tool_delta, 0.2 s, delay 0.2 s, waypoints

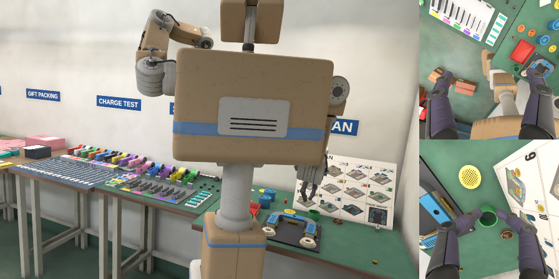R 482 471 1233, 0 100 0, 79 0 61, 23, tips 0 -20 146, 0 20 146. L -53 100 1251, 0 100 0, 99 0 11, 126, tips 0 75 146, 0 -74 147. Base. Camera 558, 1 18 98, 100 -7 0

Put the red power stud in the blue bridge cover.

R584508465500499487500t500500500i500500500 L501500500 B500501500
